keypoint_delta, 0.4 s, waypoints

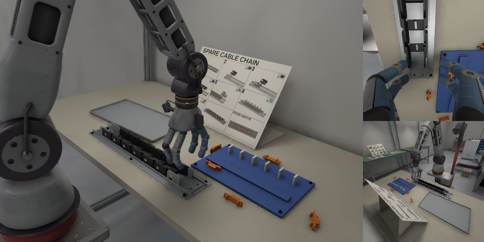R 25 428 695, 2 100 -2, 71 0 70, 65, tips 18 -40 146, 18 40 146, -18 40 146, -18 -40 146. Base. Camera 1341, 1 42 91, 100 -3 0

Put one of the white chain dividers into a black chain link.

R565492580552494482517494448t500511500i500490500m500490500r500509500 B500500500
